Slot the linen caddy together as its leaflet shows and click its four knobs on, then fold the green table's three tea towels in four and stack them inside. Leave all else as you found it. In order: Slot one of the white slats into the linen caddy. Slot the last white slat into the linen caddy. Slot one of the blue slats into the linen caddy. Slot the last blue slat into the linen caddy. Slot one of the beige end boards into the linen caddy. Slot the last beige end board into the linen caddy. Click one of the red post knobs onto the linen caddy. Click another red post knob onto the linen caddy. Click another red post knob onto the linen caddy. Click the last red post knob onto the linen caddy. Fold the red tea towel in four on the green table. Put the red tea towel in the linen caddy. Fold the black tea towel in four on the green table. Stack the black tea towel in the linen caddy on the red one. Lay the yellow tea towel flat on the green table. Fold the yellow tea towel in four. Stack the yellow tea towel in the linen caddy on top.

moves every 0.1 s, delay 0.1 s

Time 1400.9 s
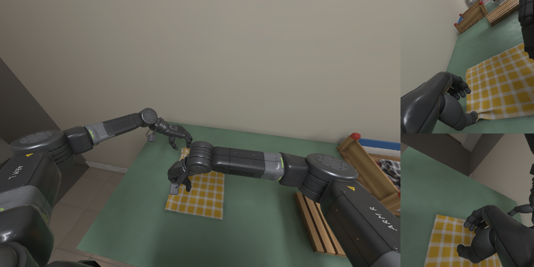C543 R480633318512599492417515554038t515520624i521574625m504574625r487574622l472576610e574581293 L476635370513599502402513484040t515480624i521426625m504426625r487425621l472423609e398573309 E512542

R534495507502511503500t500498500i500502500m500502500r500502500l500502500e531497489 L502497485499485503500r500499500l500499500e489483495
R533496508502513503500 L501498486498485502500
R532498511502515502500 L501498486499485502500
R530501512502516501500 L501500485499486502500
R529501514502517501500 L501501484498486502500
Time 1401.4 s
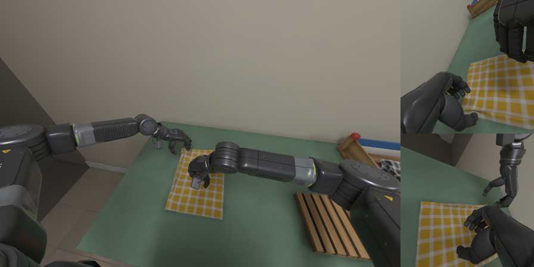C543 R497631322506600494430509571043t515518624i521576625m504576625r487577622l472579610e589581287 L475634363506600503409507458045t515483624i521423625m504424625r487423621l472421609e392565306 E512542

R528502515502517501500 L500502484498485502500
R527504516502517501500 L501502484499485502500
R525507517502517501500 L501503484499485501500
R523508518502517501500 L501504484499485501500
R520509517502515501500 L500506485499486502500
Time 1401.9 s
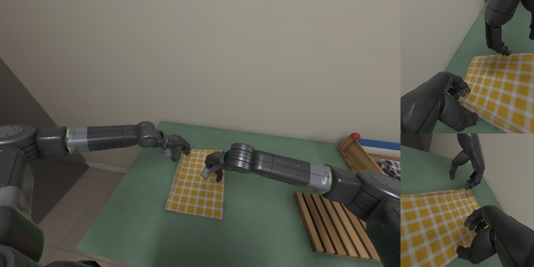C543 R512633331502600496455505589043t515518624i521576625m504576625r487577622l472579610e596584282 L475635356502600502423503436045t515483624i521423625m504423625r487423621l472421609e389565303 E512542

R516509516502513500500 L501506486499488502500e500504500
R512509513502511500500 L501505489499491501500
R508507509502508500500 L501503491499494501500
R505503505 L501501494499496501500
L501500497
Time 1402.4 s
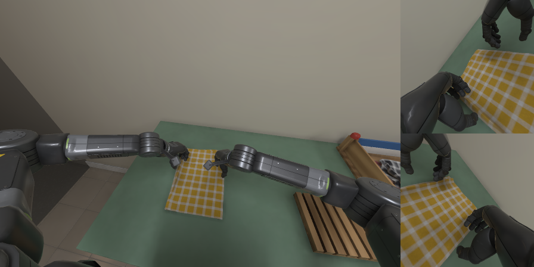C543 R520638340500600499479501598043t515518624i521576625m504576625r487577622l472579610e596587280 L475638349500600500439500421045t515483624i521423625m504423625r487423621l472421609e389567303 E512542

R501499499500500500500
hold
hold
R499513498e498504499 L502512498
R498527497501501501500e495512497 L503526497500500499500
R498534497 L503533496500499499500
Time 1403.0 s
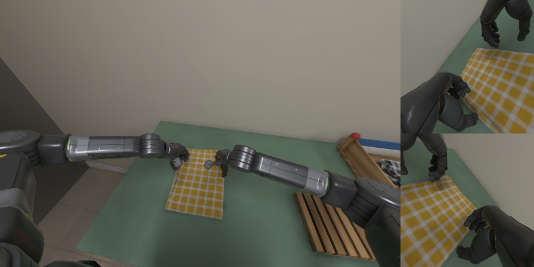C543 R521641341500600499480501598043t515518624i521576625m504576625r487577622l472579610e596588280 L475640348499600500440499420045t515483624i521423625m504423625r487423621l472421609e390568303 E512542

R498532497 L503531496
R499519498 L503518496
R500506498 L501505498
hold
hold
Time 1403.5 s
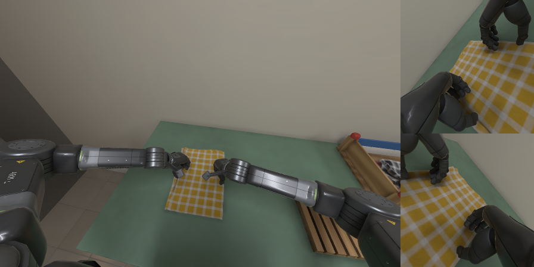C543 R519653340500600499481500598043t515518624i521576625m504576625r487577622l472579610e594594278 L476653347500600500441500419045t515483624i521423625m504423625r487423621l472421609e392575303 E512542

hold
R501500499 L501500499
R501502499 L501502499
R501503499 L501503499
R500503499 L501503499
R500503499 L500503499
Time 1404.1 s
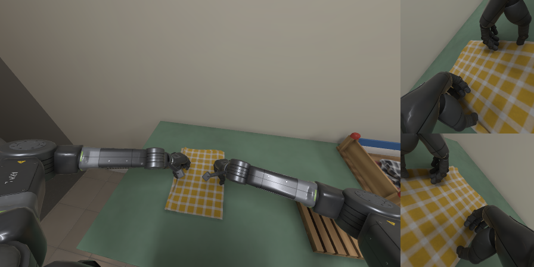C543 R520654340500600500481500598043t515518624i521576625m504576625r487577622l472579610e594595277 L476654347500600500441500419045t515483624i521423625m504423625r487423621l472421609e392576304 E512542

R500504498 L500503499
R501504498 L500503499
R501505498 L501503499
L501503499
Rt501500500 L501504499
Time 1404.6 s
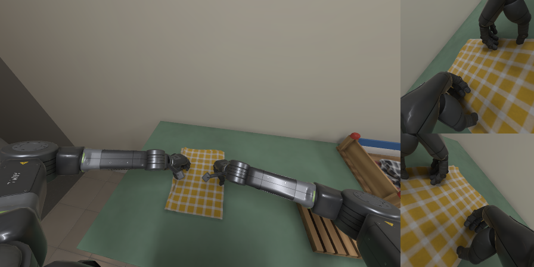C543 R519655340499600500481500598044t514518624i521576625m504576625r487577622l472579610e593595277 L476655347500600500441500419045t515483624i521423625m504424625r487423621l472421609e392577304 E512542

hold
Li500500501
Rt502499500m501501500 Lt501499501
Rm501501501 Lt501498501
Lm501499501
Li500498500
Lt502498500
R501504499t502499501
L500503498t502498500m500499500
Lt502497500
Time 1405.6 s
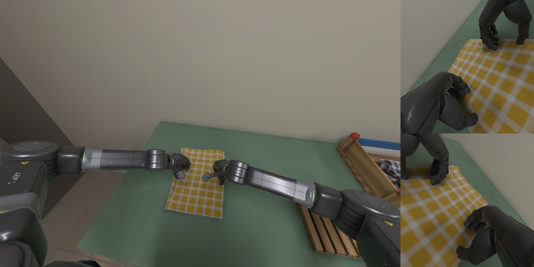C543 R519655341500600500481500598044t515517624i521576625m504576625r487577622l472579610e593596278 L476655348500600500441500419045t514483625i521424625m504424625r487423621l472421609e393577304 E512542

hold
Rm500502501 L500503499
Rt502500500
Lt502498499
Lm499500500
hold
Rt501505500i500496500m500496500r500496500l500497500 Lt500495500i500504500m500504500r500504500l500506500
Rt500505500m500495500r500495500l500496500 Lt499496500i500505500m500505500r500505500
R501504498i500496500r500495500 L500504499r500505500l500506500
R501504498t500505500i500496500m500495500r500495500l500496500 Lt499497500i500505500m500505500r500505500l500506500
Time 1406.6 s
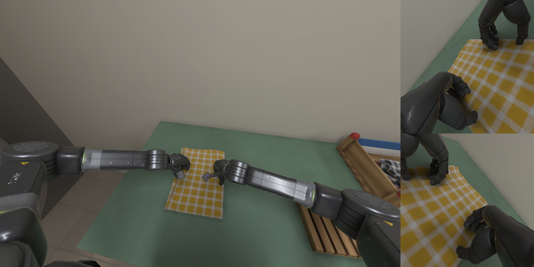C543 R519655341499600500481500598040t515518624i521573625m504573625r487574622l472576610e593595278 L476655348500600500441501419038t516479624i521426625m504426625r487426621l472426609e393577304 E512542

Rt501505500i500496500m500495500r500495500l500496500 L499504498i500505500m500505500r500505500l500505500
Rt501505500i500496500r500495500l500496500 Lt500497500i500505500r500505500l500505500
Rt501506500i500496500m500495500r500495500l500495500 Lt500496500i500506500m500505500r500505500l501505500
Rt501506500i500496500m500495500r500495500l500495500 Li500506500m500505500r500505500l501505500
Rt501507499i500496500r500495500l500494500 Lt500496500i500506500m500505500r500505500l500505500
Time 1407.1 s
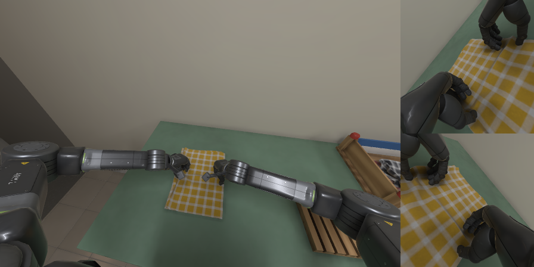C543 R519655340499600500481500598033t514520625i521568625m504567625r487567622l472571610e593595278 L476655348501600500441501419032t515478624i521431626m504432625r487433621l472433609e393577304 E512542

Rt501507499i500496500m500495500r500495500l501494500 Lt500495500i500507499m500505500r500505500l500504500
Rt501507500i500496500m500495500r500495500l501494500 Lt500495500i500503499m500505500r500505500l500504500
Ri500495500r500495500l500494500 L498504498t500495500m500505500r500505500l500504500
Rt500505500i500495500m500495500r500495500l500494500 Lt500494500m500505500r500505500l500504500
Rt501507500i500495500m500495500r500495500l500494500 Lt500494500m500506500r500505500l500504500
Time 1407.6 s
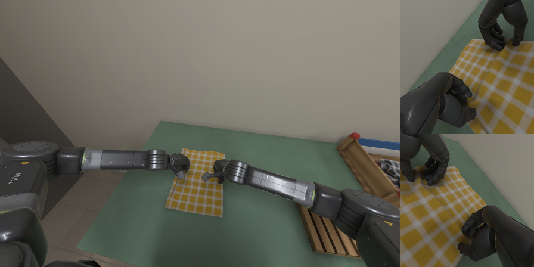C543 R519655340499600500481500598021t514525625i521562625m504561625r487559622l473561610e593595278 L476655348501600500441501419021t515473625i521435625m504440625r487441622l472440609e393577304 E512542

Rt501508500i500494500m500495500r500495500l500494500 Lt500493500r500505500l500504500
Rt501508500i500494500m499495500r500495500l500494500 Lt500493499i500499500m500506499r500505500l500505500
Rt501503499i500494499m499494499r500495500l500494499 Lt500493499m500506499r500505500l500505500
Ri500493499m500494499r500495500 Lt500493499m500506499r500505500l500505500
Ri500494499m500494499r500496500 L499503500t500494500m500505500r500504500
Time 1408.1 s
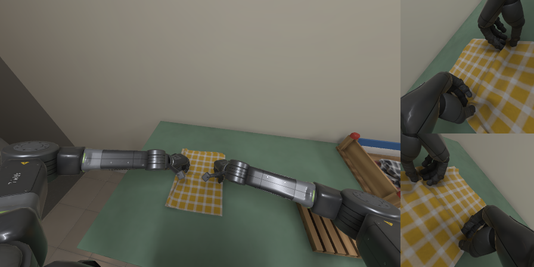C543 R519655340499600500481500598009t515531625i521555626m504555626r487551622l472552610e593595278 L476655348500600500441500419011t515467625i521435625m504446625r487449622l472447609e393577304 E512542

Rm500495500 Lt501500500i500499500m500505500
Ri500495499m500495500 Lt500496499i500501500m500501500r500495500l500498500
Rt501513497i499495498m501498498 Lt502481493i500509498m501504497r500496500l501496500
Rt503527491i498489495m501494496 Lt503468486i499516495m501507496
Rt504538483i498483491m501491494 L499503499t505465482i499518494m501509495
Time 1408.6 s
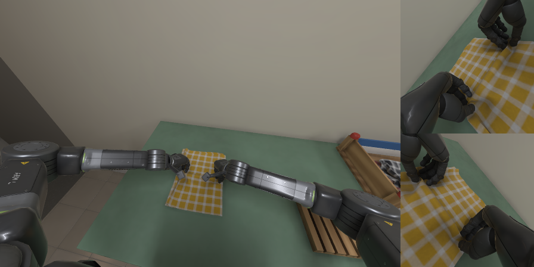C543 R519655341499600500481500598004t515530624i521549625m504549625r487547622l472550609e593595278 L476656348500600500441500419004t515462624i521437625m504451625r487449622l472448609e393577304 E512542

Rt504536483i498482491 Lt504468483l500499500
R503505498 L499504499
Ri499481491m501489495 Lt504469483m500511495
Rt504535483m501488495 Ll500501500
Ri498479490 Lm501512495r500501500
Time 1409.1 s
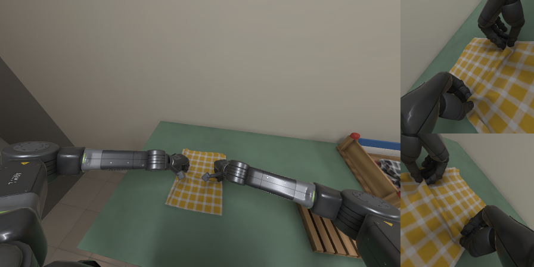C543 R519655341499600500481499598000t515535624i521550625m502550625r487547622l472550609e593596278 L476656348500600500441500419000t515458623i521441624m503450625r487449622l473446609e393577304 E512542

Rt504536483m503488495 Lt504468483i499514494
Rt505537482 Ll500501500
Rt504537482i498479489m502488494
R501506498
hold
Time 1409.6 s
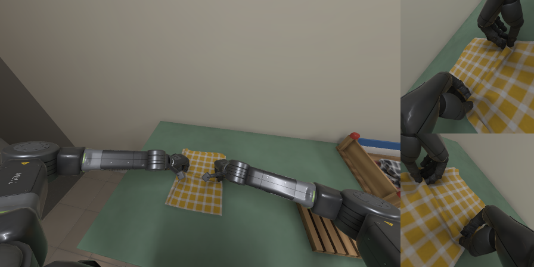C543 R519655341499600500481499598000t517535624i521550625m505549626r487547622l472550609e593596278 L476656348500600500441501419000t515457623i519441624m502450625r487450622l473448609e393577304 E512542

Ri497478489
hold
R504504499t503532486i497481491m503491496 L498502500t504473487i501512496m503510496
R503501499t502528488i497483492m503492496 L498500500t503477489i501510497m503509496
R503497498t502526490i497484493 L499496500t503480491i501508497m503508496
R502493498t501524491i497486494m499492496 L500491499500499500500t502481492i500508497m502508496r500501500
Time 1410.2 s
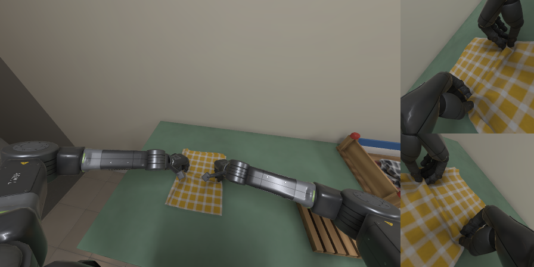C543 R519655340499600500481500598000t517535625i523550626m506548626r487547622l472550609e593595278 L476655347500600500441500419000t516458623i521441624m503450626r487450622l473448609e393577304 E512542

R502488499t500523492m499493496 L500486499t501483493i499507498
R502483499t500522492i496488495 L501482499t501484493i499506498m501508496
R502481499500500499500i494490496m500494497 L501481499
R501482499t500521493 L501482499t501485494
R501483499 L501482499500499500500i500506498
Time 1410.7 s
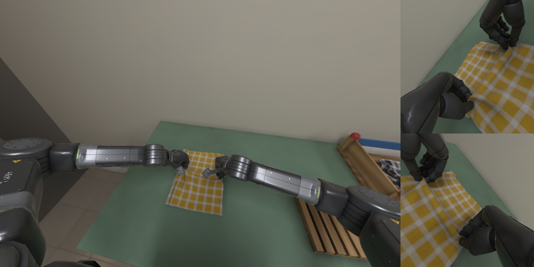C543 R520649340500600500481500598000t516535625i522549625m505548626r487547622l472550609e595593278 L476649347500600500442500419000t517458624i521440624m504449626r487450622l473448609e391574303 E512542

R502483499t502520493 L501482499t500486494
R502482499 L501482500500499501500
R502482499e503488504 L502482499
R502483499499500500500t502519493 L502483499t500486495m500508497
R502484499 L501484499
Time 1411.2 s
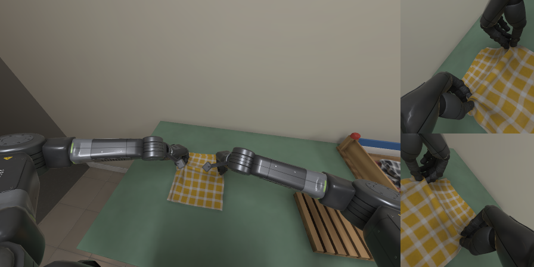C543 R520639340500600499481501598000t515535625i519549625m504547626r487547622l472550609e596589280 L477639347500600500443500418000t517458624i521440624m505449626r487450622l473448609e390570303 E512542

R501487499 L501486499499499500500
R501489499 L500488499i500505498
R501493499 L500492499500500500500l500501500
hold
hold
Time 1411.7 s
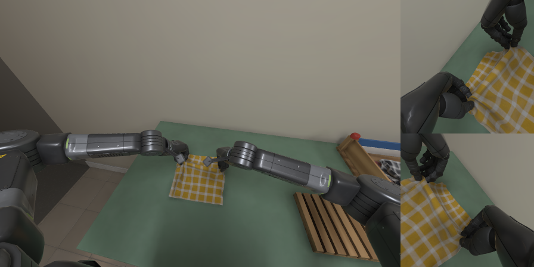C543 R520634340500600499481501598000t515535625i519549625m504547625r487547622l472550609e596585281 L477634347500600499443499418000t517458624i521440624m504449627r487450622l472448609e389568303 E512542

hold
R502495499 L501495499
R502490499 L502490499e501493502
R502485499 L502485499
R503481500500499500500 L503482499
R504478500 L504478499500499500500
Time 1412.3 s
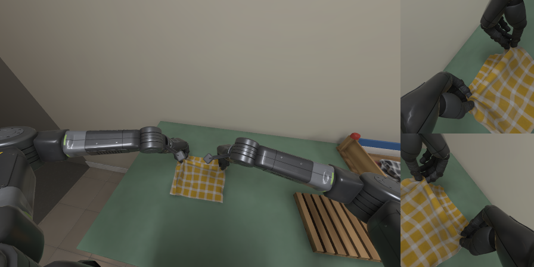C543 R521630340500600499481501598000t515535625i519549625m504547625r487547622l472550609e597584281 L477629347500600500443500418000t517458624i521440624m504449627r487450622l472449609e389566304 E512542

R505476500 L505476499
R506475499 L506475499
R507476499 L507475498
R508475500501499500500 L508475498
R508476499e507484500 L508476498
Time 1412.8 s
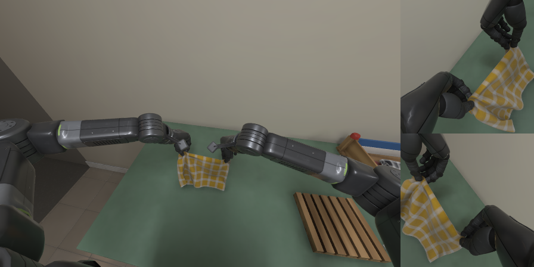C543 R523618341500600499480501598000t515535625i519549625m504546625r487547622l472550609e599578282 L480617347500600499444499417000t517458624i521440624m504449627r487450622l472449609e390561305 E512542

R509476499 L509476498500499500500
R510476499 L510476498e508487507
R511476499499499500500 L511477498
R512477499 L512477498
R513478499500499500500 L513478498500499500500
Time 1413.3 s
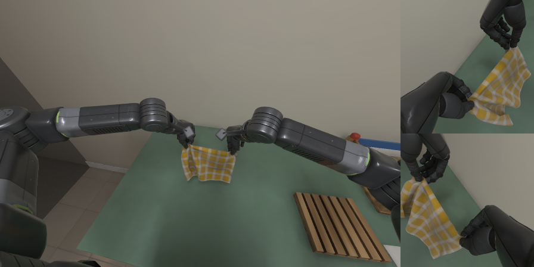C543 R528606341500600499479501598000t515535625i519549625m504546625r487547622l472550609e603571281 L485605347500600499445500417000t517458624i521440624m504449627r487450622l472449609e393556308 E512542

R514479499 L514478498
R515479498500499500500 L515479497
R516480498500498500500 L516480497500499501500
R517480498 L517481496
R517482497 L518482496500499500500
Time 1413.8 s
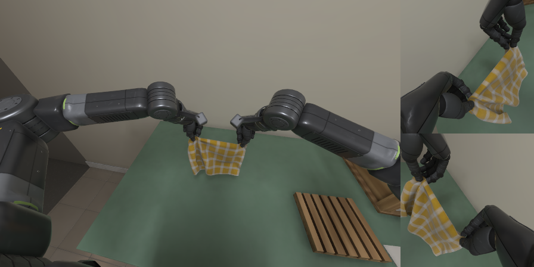C543 R535595340500600499477501597000t515535625i519549625m504546625r487547622l472550609e607566278 L492595346499600499446499416000t517458624i521440624m504449627r487450622l472449609e400551312 E512542

R518483497500499500500 L518482497
R519483497 L518483497
R519483497 L519484496501499500500e520488508
R519484497500499500500 L520485496e519486507
R520485497 L520485496e520489507
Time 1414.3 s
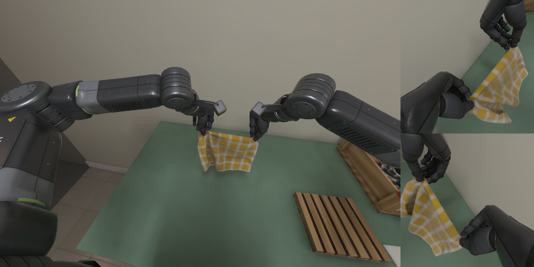C543 R545587339500600499476501597000t515535625i519549625m504546625r487547622l472550609e612562273 L502586344500600500447500415000t517458624i521440624m504449627r487450622l472449609e409546317 E512542

R521486497500499500500 L520485496
R521487497 L520486496500499500500
R521487497 L521487496
R521487497500499500500 L521488496
R521488496 L521489496
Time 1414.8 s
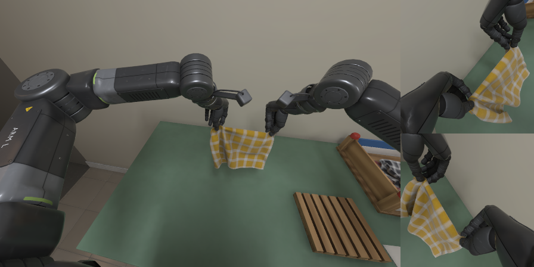C543 R555581338500600499474501597000t515535625i519549625m504546625r487547622l472550609e618559267 L512580343500600500448499414000t517458624i521440624m504449627r487450622l472449609e420541320 E512542

R521489496 L522489496
R521490496500499499500e509494487 L521490495500499500500
R520491497 L519491495
R518492497 L517492496
R513494497 L513494498
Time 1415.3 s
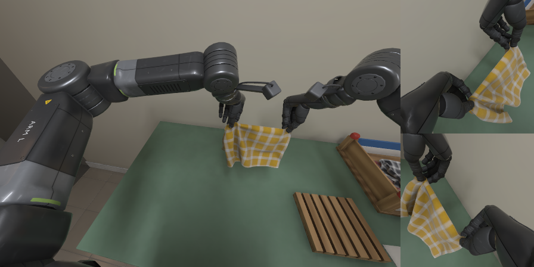C543 R567575337501600499473501596000t515535625i519549625m504546625r487547622l472550609e622557261 L524575341499600499449499414000t517458624i521440624m504449627r487450622l472449609e432538322 E512542

R509495498 L509495498
R504497499 L504497498
R500498499
L498499499
hold
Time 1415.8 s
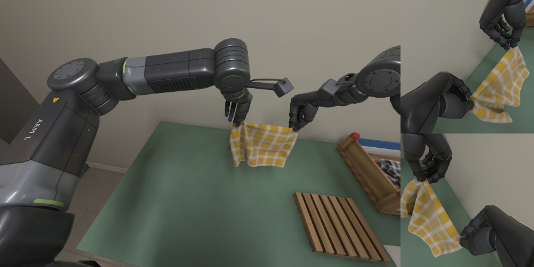C543 R571574336501600499473502596000t515535625i519549625m504546625r487547622l472550609e623557258 L528574341499600499449499414000t517458624i521440624m504449627r487450622l472449609e436536322 E512542

hold
hold
hold
hold
R497499499 L497499499
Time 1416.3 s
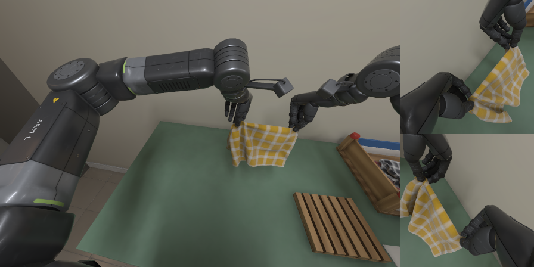C543 R571574336501600499473502596000t515535625i519549625m504546625r487547622l472550609e623557258 L528574341499600499449499414000t517458624i521440624m504449627r487450622l472449609e436537322 E512542

L496499499
hold
R498498500
hold
hold
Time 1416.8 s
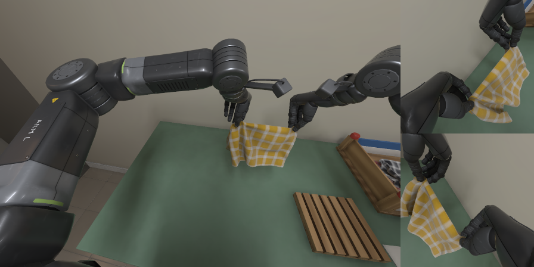C543 R571574336501600499473502596000t515535625i519549625m504546625r487547622l472550609e623557258 L527574341499600499449499414000t517458624i521440624m504449627r487450622l472449609e436537322 E512542

hold
hold
hold
Re502494496
Re504485493
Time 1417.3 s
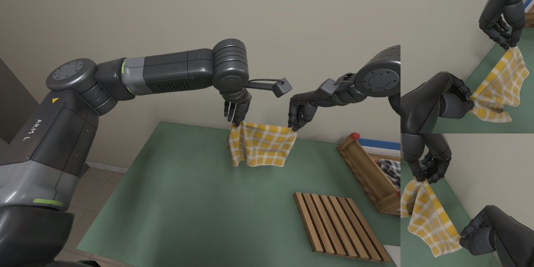C543 R570574337501600499473502596000t515535625i519549625m504546625r487547622l472550609e623557259 L527574341499600499449499414000t517458624i521440624m504449627r487450622l472449609e436537322 E512542

Re504477491
Re504470488 Le500497499
Re503472489
Re501477492
Re500477492
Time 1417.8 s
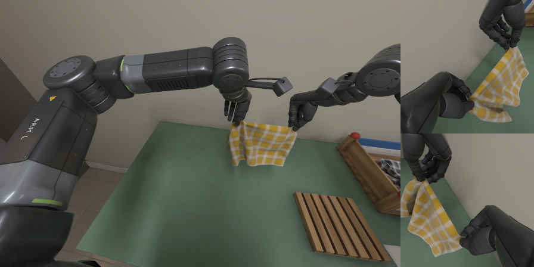C543 R570574336501600499473502596000t515535625i519549625m504546625r487547622l472550609e624546255 L527573341499600499449499414000t517458624i521440624m504449627r487450622l472449609e436535322 E512542

Re499477492
Re498477492
Re497477493
R498498498500499500500e496477493
Re495477494
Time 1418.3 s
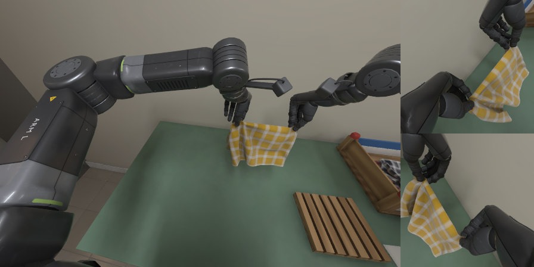C543 R571574336501600499473502596000t515535625i519549625m504546625r487547622l472550609e623533251 L527574341499600499449499414000t517458624i521440624m504449627r487450622l472449609e436535322 E512542

R499499499e495480494
Re497489497
hold
hold
hold
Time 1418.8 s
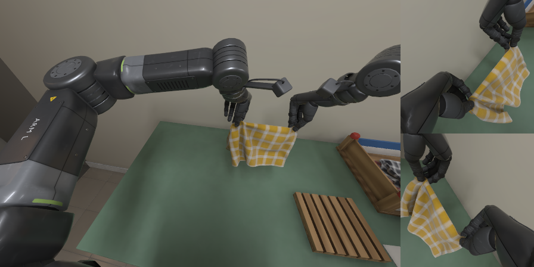C543 R571574336501600498472502596000t515535625i519549625m504546625r487547622l472550609e621526249 L527574341499600499449499414000t517458624i521440624m504449627r487450622l472449609e436536322 E512542

hold
B500497500
B501492499
L500499499 B502487499
B503483499
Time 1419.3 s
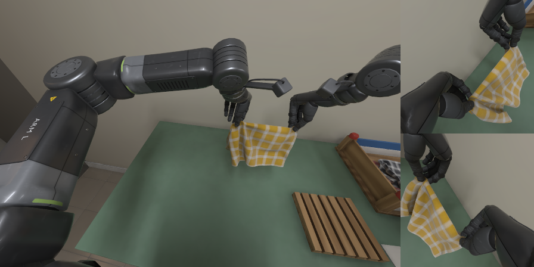C543 R571574336501600498472502596000t515535625i519549625m504546625r487547622l472550609e622526249 L528574341500600499449499414000t517458624i521440624m504449627r487450622l472449609e436536322 E512542

B504478498
B505472497
B505467497
B505464497
B506460497
